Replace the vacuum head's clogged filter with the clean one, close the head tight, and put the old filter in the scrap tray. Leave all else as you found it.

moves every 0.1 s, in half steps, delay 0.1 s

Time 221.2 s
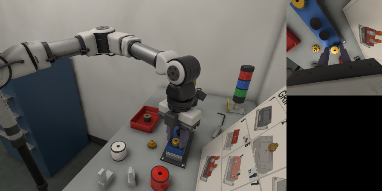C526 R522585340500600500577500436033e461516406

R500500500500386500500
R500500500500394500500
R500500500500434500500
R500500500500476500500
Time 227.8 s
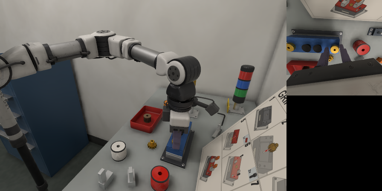C526 R523585340500600500504500400032e461518406

R500500500500386500500
R500500500500386500500
R500500500500388500500
R500500500500388500500
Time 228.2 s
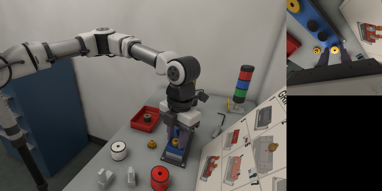C526 R522585340500600500570500429032e461517406

R500500500500412500500
R500500500500456500500
hold
hold
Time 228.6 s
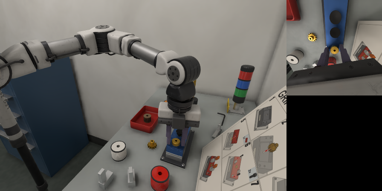C526 R522585340500600500598500481032e461515406

R500500500500500500467
hold
hold
hold
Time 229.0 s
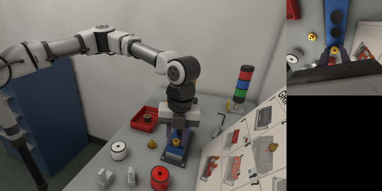C526 R523585340500600500598500482025e461515406

hold
hold
R500500500500526500500
R500500500500570500500e502512500
R498500500500602500500
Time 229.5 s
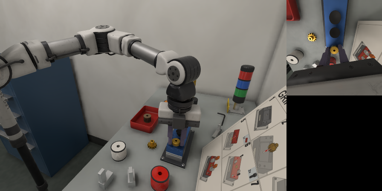C526 R523585340500600500597500475025e461515406

R498500502500612500500
R498500502500612500500
R498500502502612500500
R498500502502614500500
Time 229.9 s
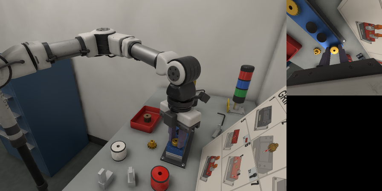C526 R523585340500600500551500414025e461517406

R498500502502614502500e500514502
R498500502502612502500
R497500504502612502500
R497500504502614502500
